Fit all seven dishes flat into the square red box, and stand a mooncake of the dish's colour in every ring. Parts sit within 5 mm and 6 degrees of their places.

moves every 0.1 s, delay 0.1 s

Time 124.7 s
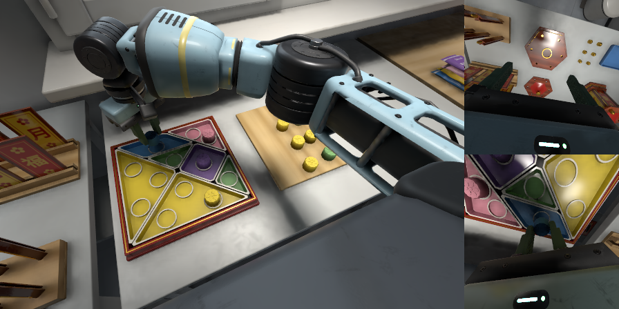C556 R446601333500600500441500419031e521548316 L341541237500600499408500461110e371506170 E477555

R500513500
R500510500
R500506500500500500508
hold
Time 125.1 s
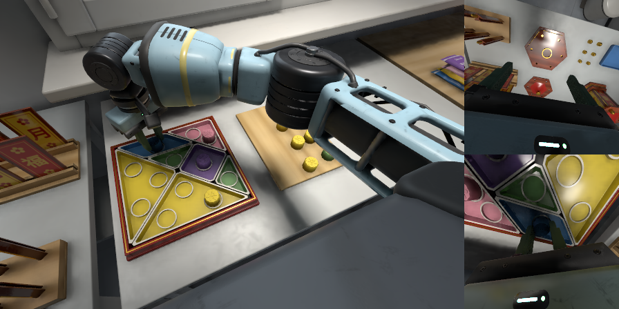C556 R446606333500600500441500419031e521551315 L341541237500600500408500461110e371506170 E477555

R500501500
hold
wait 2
R505488501
R513477503500500500504
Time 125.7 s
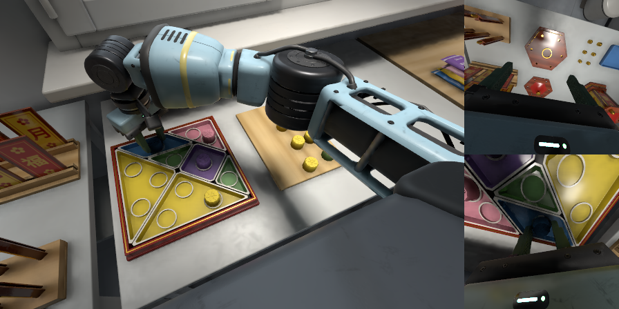C556 R446607333500600500441500419039e521552315 L341541237500600499408500461110e371506170 E477555

R532480508
R550489511
R560496514e561500518
R562498514e559498514
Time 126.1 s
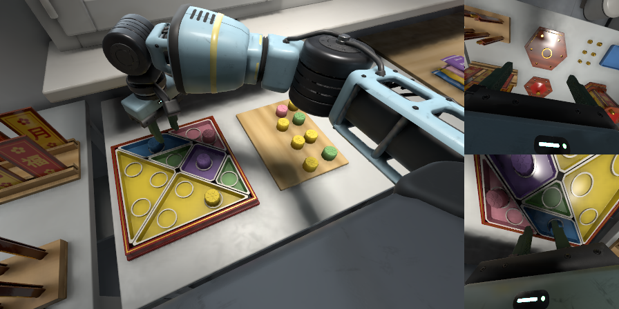C555 R459600336500600500441500419041e535549321 L341541237500600500408500461110e371506170 E477555

R561499513500500499500e559499508
R561500513e558500503
R561500514e557500499
R561500513e555499495
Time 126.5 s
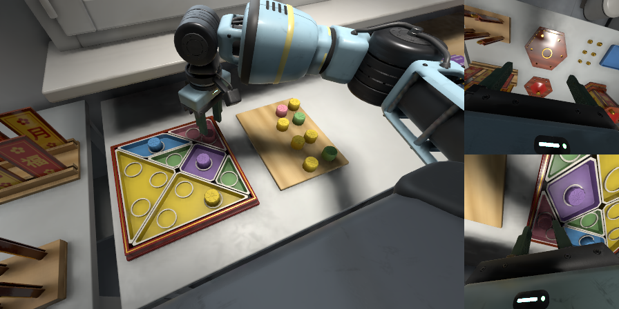C556 R485599342500600500441500419043e561549325 L341541237500600500408500461110e371506170 E477555

R561500513e554498491
R560500513e551498488
R558502512e548499485
R553503512e542498484
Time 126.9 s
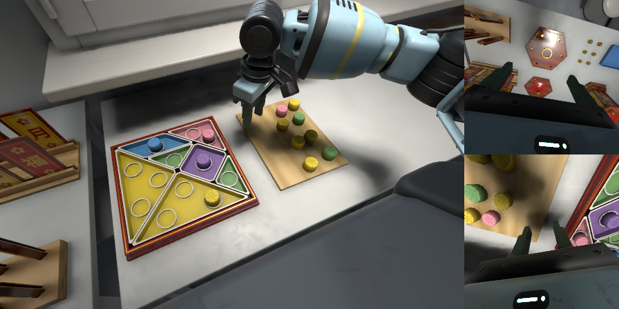C555 R512599347500600500441500419043e585548321 L341541237500600500408500461110e371506170 E477555

R541506509
R527510506
R513507503
hold
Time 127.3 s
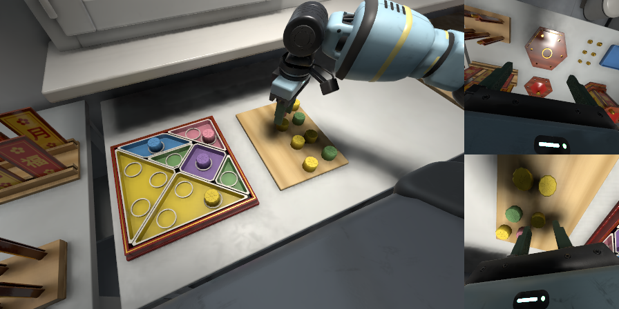C556 R530602351500600500441500419043e598548316 L341541237500600500408500461110e371506170 E477555

hold
hold
R499506501
R498512502
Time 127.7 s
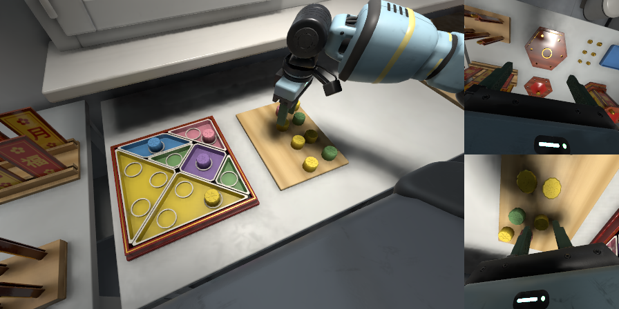C556 R531602352500600500441500419043e599549315 L341541237500600500408500461110e371506170 E477555

R499514501
R500512501
R500508500
R500504500
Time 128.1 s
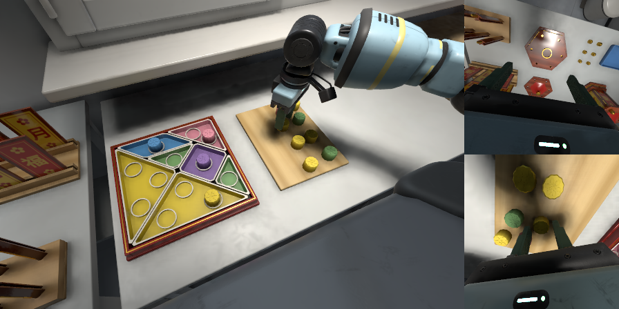C556 R530608352500600500441500419043e598551315 L341541237500600499408500461110e371506170 E477555

R500501500
hold
R500500500500500500497
R500500500500500500496
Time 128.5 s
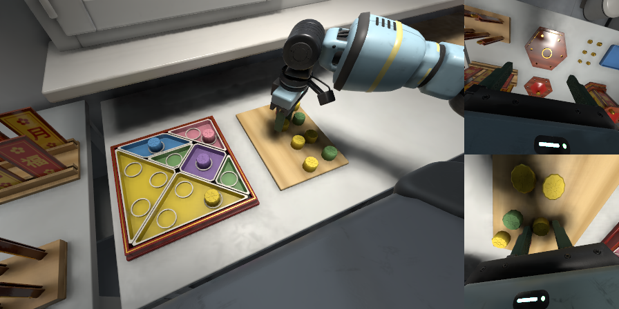C556 R530609352500600500441500419043e598551315 L341541237500600499408500461110e371506170 E477555

hold
R500500500500500500497
hold
R500500500500500500497
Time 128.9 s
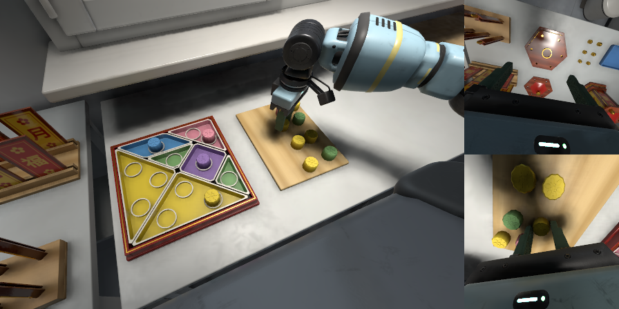C556 R530609352500600500441500419036e598551315 L341541237500600499408500461110e371506170 E477555

hold
R500500500500500500497
hold
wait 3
R500486500
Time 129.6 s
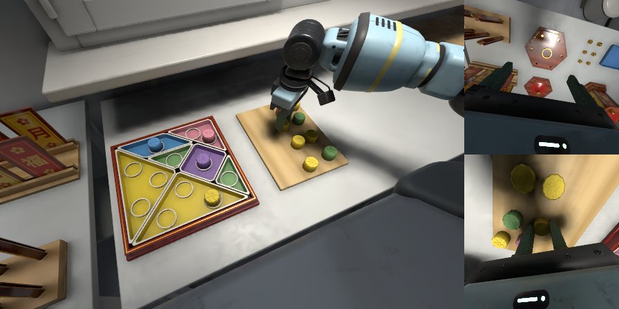C556 R530609352500600500441500419031e598551315 L341541237500600499408500461110e371506170 E477555

R497472498
R484469487
R468475475e483492509
R458486468e475494512
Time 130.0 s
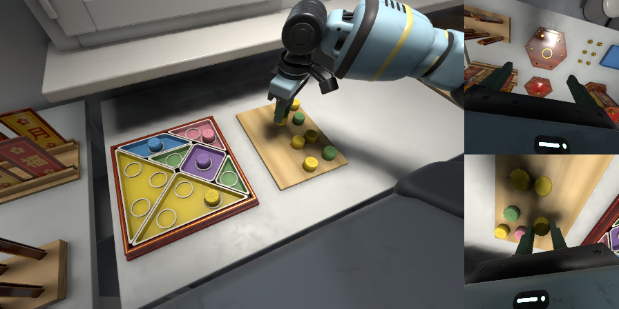C556 R525598348500600500441500419032e597549316 L341541237500600499408500461110e371506170 E477555

R454495465500500500500e468498513
R453500463e465503512
R453500463e461503511
R453500463e457502510
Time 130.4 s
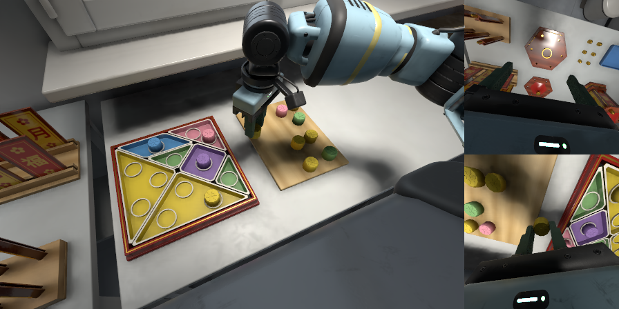C556 R506596333500600500441500419032e584547322 L341541237500600499408500461110e371506170 E477555

R452500463
R452500463
R453500463
R455501465500500501500
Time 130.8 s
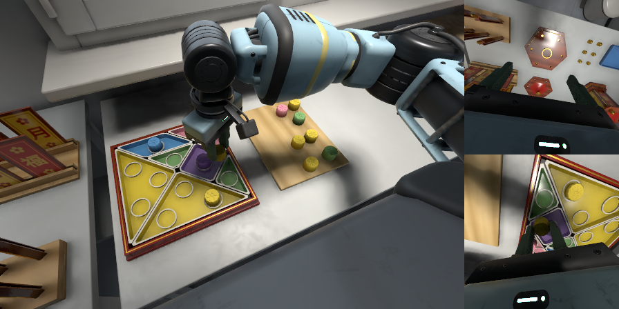C556 R485596316501600500441501419032e564548325 L341540237500600499408500461110e371506170 E477555

R459503467e456500496
R469507475
R479510484
R490508492
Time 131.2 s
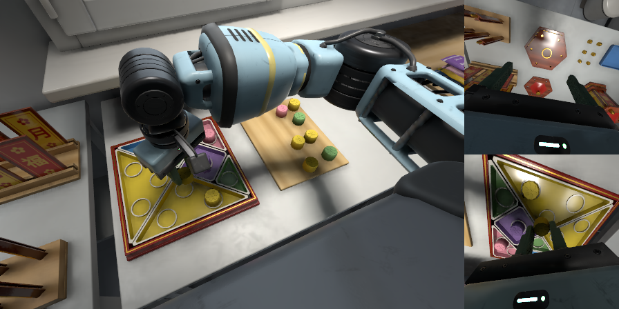C555 R469598304500600500441501419032e545550324 L341541237500600499408500461110e372506170 E477555

hold
R500500500
hold
R500501500
R500507500
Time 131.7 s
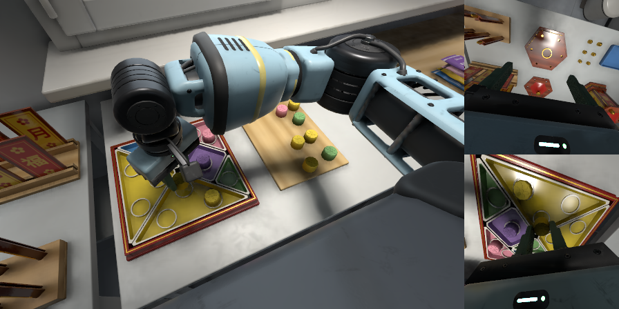C556 R468600303500600500441500419032e542551323 L341541237500600499408500461110e371506170 E477555

R501513500
R501516500
R500514500
R500510500
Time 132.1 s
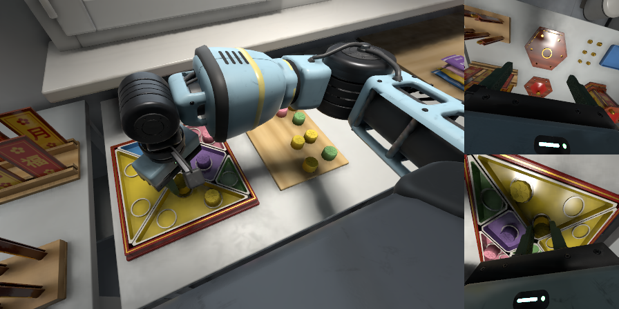C556 R468605303500600500441500419032e543554323 L341541237500600499408500461110e371506170 E477555

R500507500500500500508
hold
hold
hold
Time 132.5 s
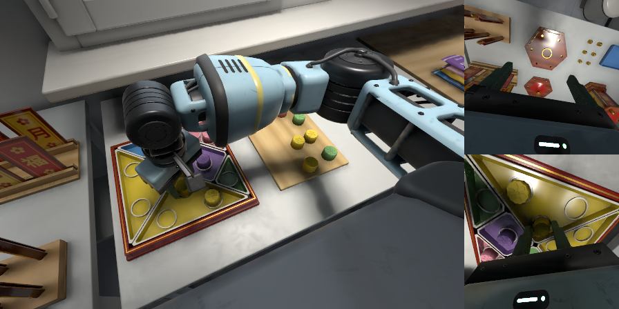C556 R468607303500600500441500419040e543555322 L341541237500600500408500461110e371506170 E477555

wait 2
R503488501
R509478503500500500504
R527480507
R546488512e547491507
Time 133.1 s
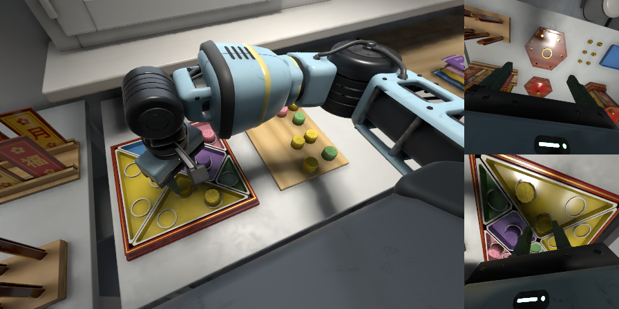C556 R471602304500600500441500419044e545553323 L341541237500600500408500461110e372506170 E477555

R554494515
R555498515
R555501515
R555501515
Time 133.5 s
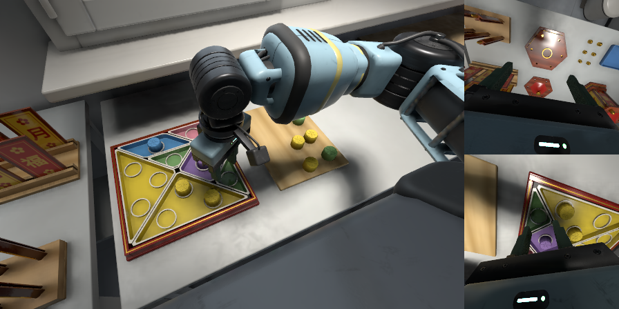C556 R494599310499600500441500419044e567551325 L341541237500600500408500461110e371506170 E477555

R556500515
R556500515e557492481
R555500515
R554500515
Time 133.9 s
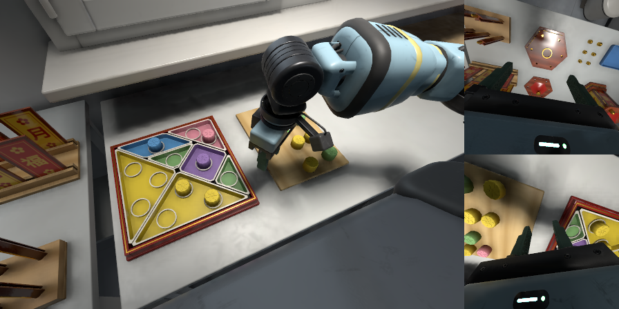C556 R518599317499600500441500419044e593549318 L341541237500600500408500461110e371506170 E477555

R555500515
R555501515
R552501515500500499500
R548503514
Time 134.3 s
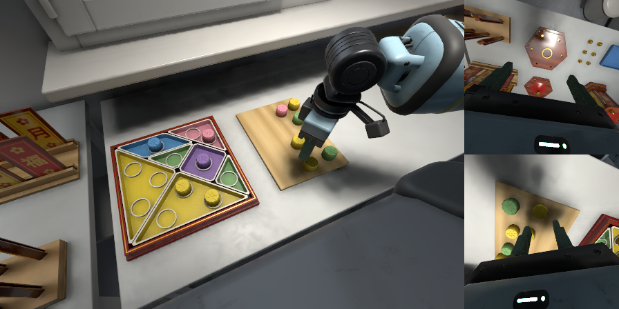C556 R542599323499600500441500419044e615547305 L341541237500600500408500461110e371506170 E477555

R537507510
R525509506
R512507503
hold
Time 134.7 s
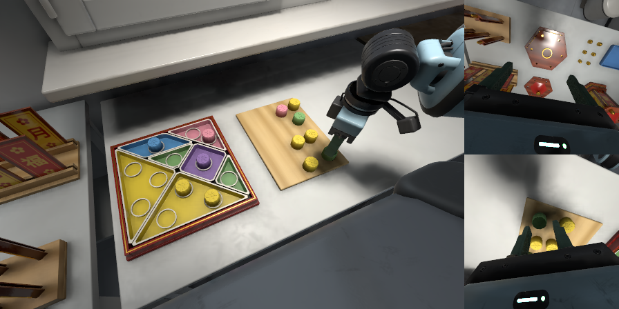C556 R556602327500600500441500419044e626545293 L341541237500600500408500461110e371506170 E477555

R500500501
hold
R500501500
R500506500
R500511500
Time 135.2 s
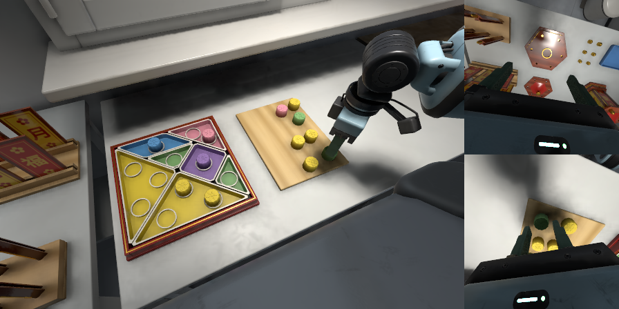C556 R556603327500600500441500419044e626545293 L341541237500600499408500461110e371506170 E477555

R501512500
R501511500
R500507500
R499504500
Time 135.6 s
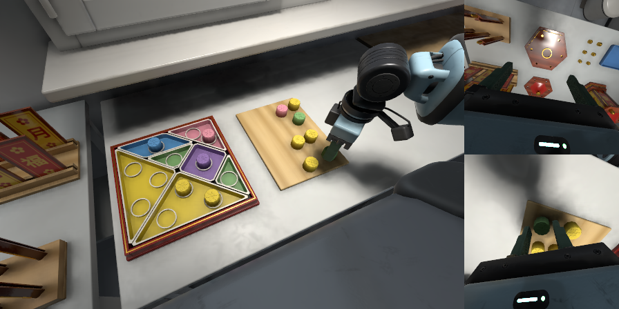C556 R557608327500600500441500419044e626546293 L341541237500600499408500461110e371506170 E477555

hold
hold
R500500500500500500497
R500500500500500500496
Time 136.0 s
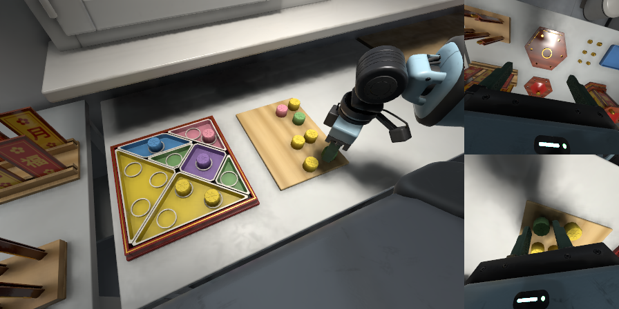C556 R556609327500600500441500419043e626546293 L341541237500600499408500461110e371506170 E477555

hold
R500500500500500500497
hold
R500500500500500500497
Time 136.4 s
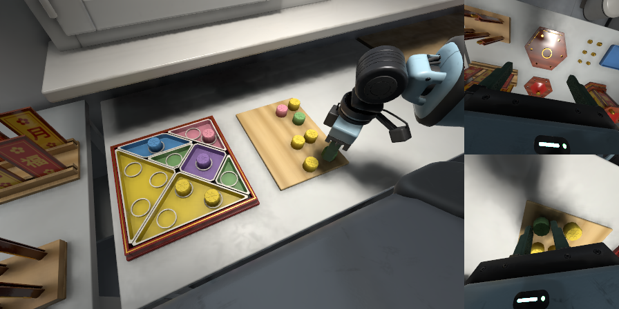C556 R556609327500600500441500419037e626546293 L341541237500600499408500461110e371506170 E477555

hold
R500500500500500500497
hold
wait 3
R500486500
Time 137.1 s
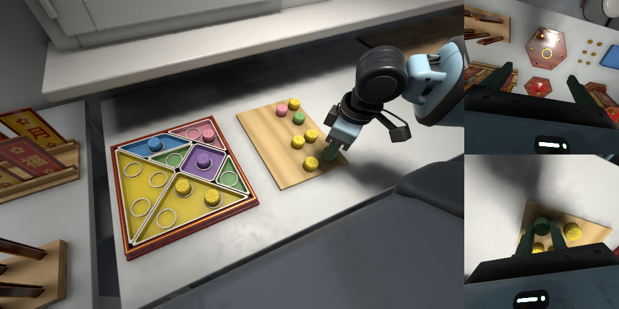C556 R556609327500600500441500419032e626546293 L341541237500600499408500461110e371506170 E477555

R497472499
R480470495e490494513
R462476490e476498527
R449485487e465501536
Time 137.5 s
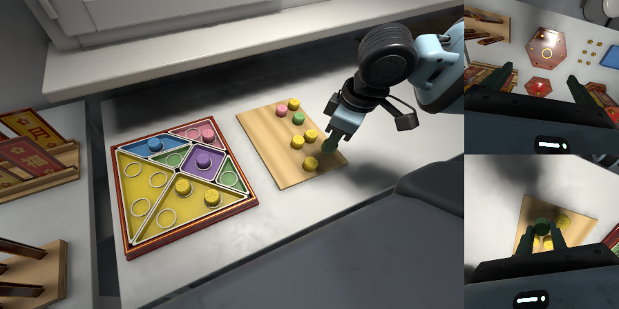C555 R551599326500600500441500419032e624545295 L341541237500600500408500461110e371506170 E477555

R444495484
R443500483
R443501484
R442500484e445504530
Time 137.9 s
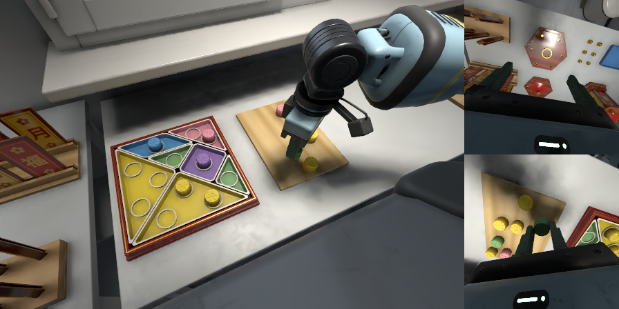C556 R527596319501600500441500419032e607546311 L341541237500600499408500461110e371506170 E477555

R443500484e443502525
R445501485e443504519
R449504486e447505514
R462508489
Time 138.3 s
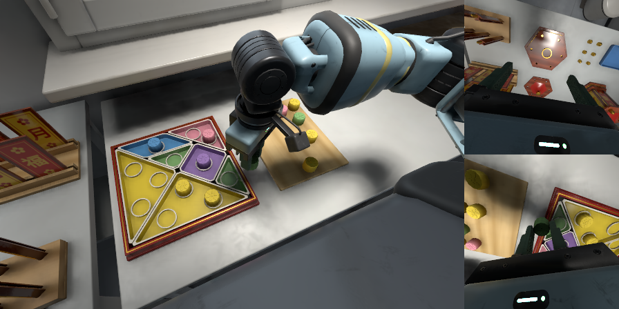C556 R503597312501600500441500419032e582549322 L341541237500600499408500461110e371506170 E477555

R475510493
R488507497
hold
hold
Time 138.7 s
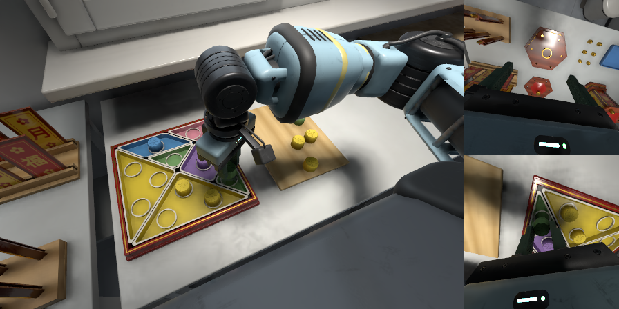C556 R493599309501600500441500419032e569550324 L341541237500600499408500461110e371506170 E477555

hold
R500506499
R499513499
R499515500
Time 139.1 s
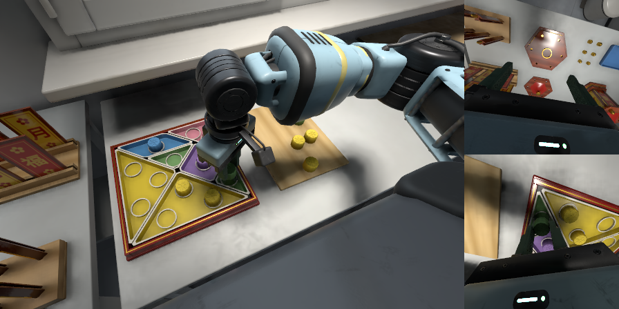C556 R493601309501600500441500419032e569551324 L341541237500600500408500461110e371506170 E477555

R500514500
R500510500
R500506500500500500508
R500503500
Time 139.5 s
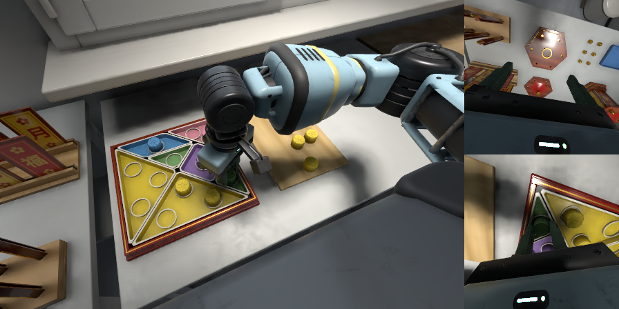C556 R493606309500600500441500419032e569554324 L341541237500600500408500461110e371506170 E477555

hold
hold
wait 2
R503489501
R509479502500500500504
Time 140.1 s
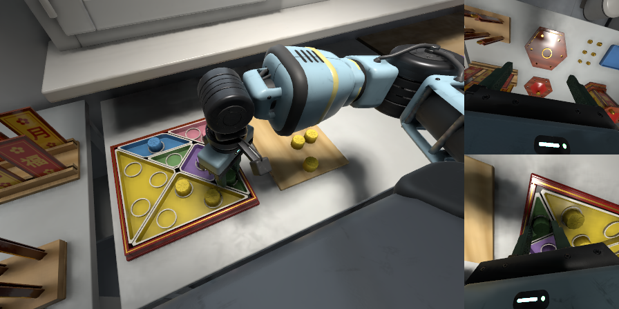C556 R493607309501600500441500419040e569555324 L341541237500600499408500461110e371506170 E477555

R525480505
R542488508e545488493
R551495510
R553498510500500500500
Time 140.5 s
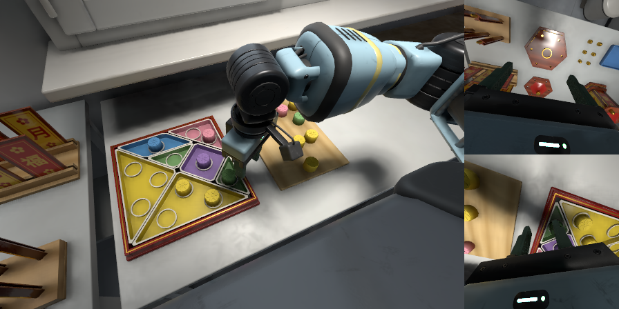C556 R506599312500600500441500419044e580550322 L341541237500600500408500461110e371506170 E477555

R553500510
R552500510
R549501509
R546504508
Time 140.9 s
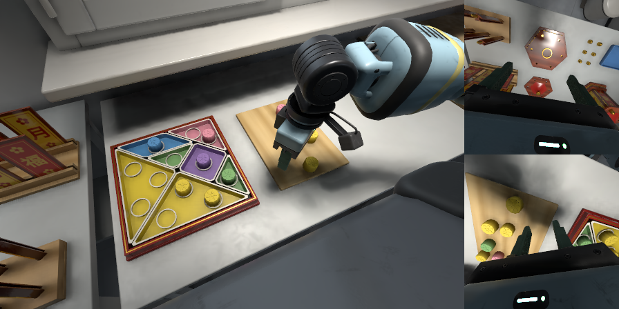C556 R529599316500600500441500419044e604548313 L341540237500600500408500461110e371506170 E477555

R535507507
R523509505
R511506502
hold
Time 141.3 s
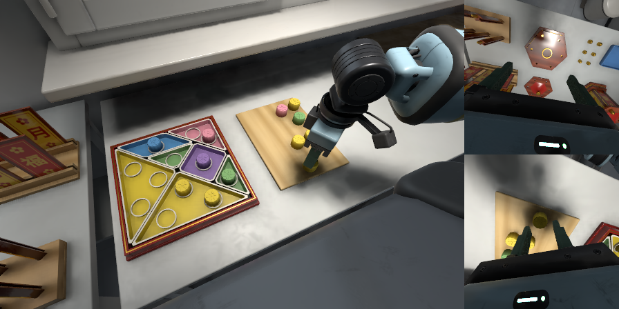C556 R542602319500600500441500419044e618547302 L341540237500600500408500461110e371506170 E477555

R500500500
hold
R500501500
R500506500
R499511500e499499501
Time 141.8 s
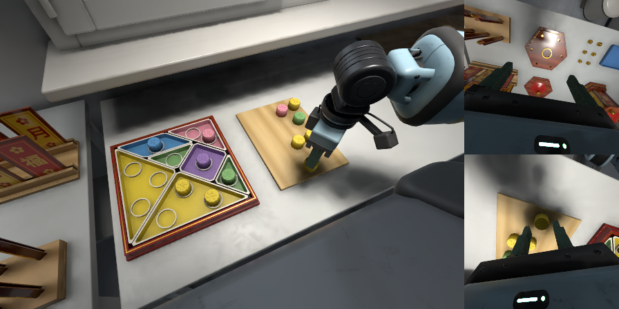C556 R543603319500600500441500419044e618547301 L341540237500600499408500461110e371506170 E477555

R499512500
R500511500
R500508500
R500504500
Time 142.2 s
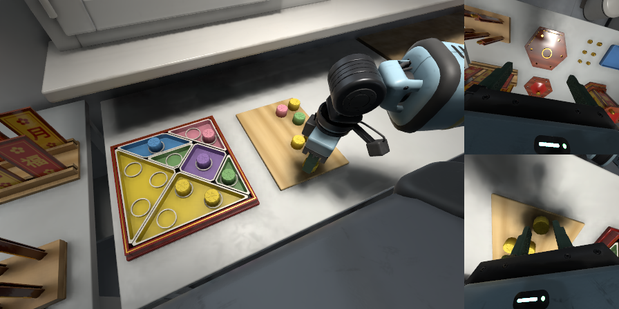C556 R543608319500600500441500419044e618548302 L341541237500600499408500461110e371506170 E477555

hold
hold
R500500500500500500497
R500500500500500500496
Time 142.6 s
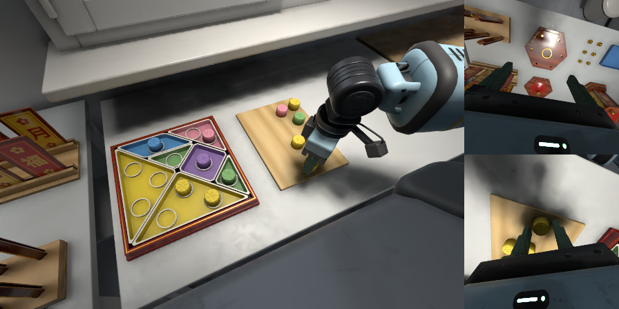C556 R543608319500600500441500419042e618548302 L341541237500600499408500461110e371506170 E477555

hold
R500500500500500500497
hold
R500500500500500500497
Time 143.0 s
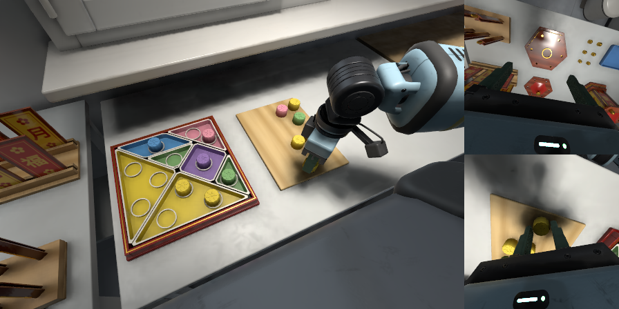C556 R543609319500600500441500419037e618548302 L341541237500600499408500461110e371506170 E477555

hold
R500500500500500500497
hold
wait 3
R500487500
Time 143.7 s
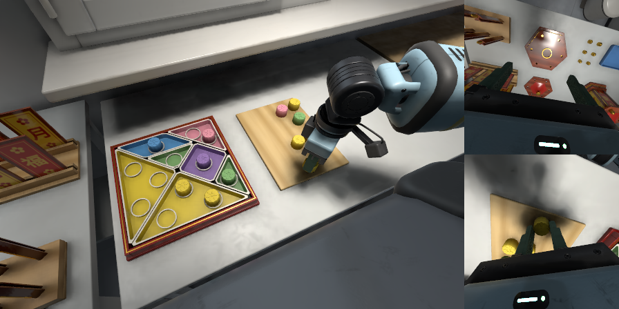C556 R543609319500600500441500419032e618548302 L341541237500600499408500461110e371506170 E477555

R497474499
R483470493
R466474486
R454485482
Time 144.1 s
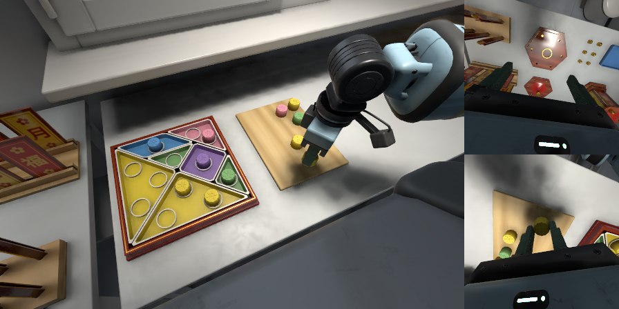C555 R537598317500600500441500419032e616546304 L341541237500600500408500461110e371506170 E477555

R448495480e451504533
R447500479e445504530
R447500479e442503526
R446500479500500501500e440503521
